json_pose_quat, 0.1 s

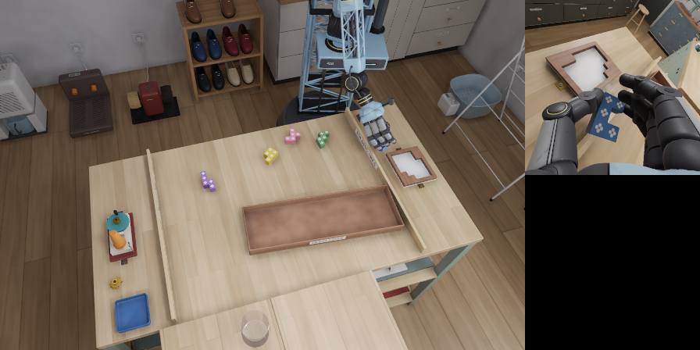R 736 124 966, 64 51 -57, 77 -49 42, 23, tips 0 -27 175, 30 19 177, 0 19 177, -30 30 179. Base. Camera 1806 -381 2241, -57 -1 -82, -2 100 0
{"arm": {"position": [0.736, 0.124, 0.966], "rotation": [0.030, -0.729, -0.506, -0.460], "gripper": 0.023, "thumb": [0.000, -0.027, 0.175], "index": [0.030, 0.019, 0.177], "middle": [0.000, 0.019, 0.177], "ring": [-0.030, 0.030, 0.179]}, "base": [0.000, 0.000, 0.000]}

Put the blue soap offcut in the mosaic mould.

{"arm": {"position": [0.735, 0.140, 0.965], "rotation": [0.073, -0.682, -0.566, -0.458], "gripper": 0.008, "thumb": [0.000, -0.019, 0.173], "ring": [-0.030, 0.017, 0.176]}}
